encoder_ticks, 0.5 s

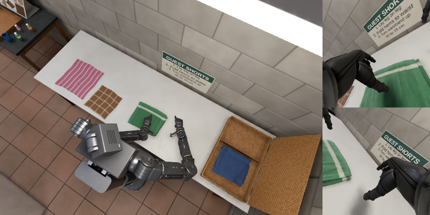R joints 32 53 -71 86 -50 1 112, 514 -206 137, 27 28 -92, 78 50 37, 51, tips 13 -4 104, 12 83 105, 6 37 63, -8 34 55, -18 33 50. L joints 1 -1 -55 90 -58 -76 86, 416 -21 139, 38 6 -92, -85 -37 -38, 52, tips 13 4 105, 12 -83 105, 6 -37 62, -8 -34 56, -18 -33 50. Torso joints 934. Base. Camera 88 -272 1583, 31 15 -94, 51 -86 3
2411,2654,1238,3030,1474,2059,3320,51,13,-4,104,12,83,105,6,37,63,-8,34,55,-18,33,50,2057,2037,1426,3069,1385,1185,3028,52,13,4,105,12,-83,105,6,-37,62,-8,-34,56,-18,-33,50,934,0,0,2048

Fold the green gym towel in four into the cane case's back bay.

2411,2654,1238,3029,1474,2060,3320,51,12,-4,104,12,82,105,6,37,63,-8,34,55,-18,33,50,2057,2035,1426,3067,1385,1185,3028,52,13,4,105,12,-82,105,6,-37,62,-8,-34,56,-18,-33,50,934,-8,-67,2169
